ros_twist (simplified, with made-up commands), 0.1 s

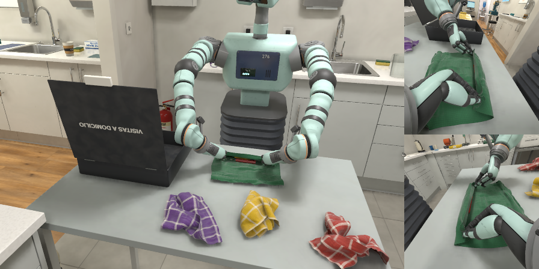R 491 -100 26, -74 0 -67, 23 94 -26, 0, tips 12 33 106, 14 43 106, 5 38 53. L 499 84 29, -74 0 -67, -23 94 25, 0, tips 13 -31 106, 15 -42 105, 6 -38 52. Base. Camera 1502 36 598, -88 -18 -43, -20 98 1

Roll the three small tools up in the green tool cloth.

right_twist: {linear: {x: 0.002, y: 0.004, z: 0.001}, angular: {x: 0.00, y: 0.00, z: 0.00}}
right_gripper: {position: 0.000}
right_thumb: {thumb_x: 0.000, thumb_y: 0.000, thumb_z: 0.000}
right_index: {index_x: 0.000, index_y: 0.000, index_z: 0.000}
right_middle: {middle_x: 0.000, middle_y: 0.000, middle_z: 0.000}
left_twist: {linear: {x: 0.000, y: 0.000, z: 0.000}, angular: {x: 0.00, y: 0.00, z: 0.00}}
left_gripper: {position: 0.000}
left_thumb: {thumb_x: 0.000, thumb_y: 0.000, thumb_z: 0.000}
left_index: {index_x: 0.000, index_y: 0.000, index_z: 0.000}
left_middle: {middle_x: 0.000, middle_y: 0.000, middle_z: 0.000}
cmd_vel: {linear: {x: 0.000, y: 0.000}, angular: {z: 0.00}}
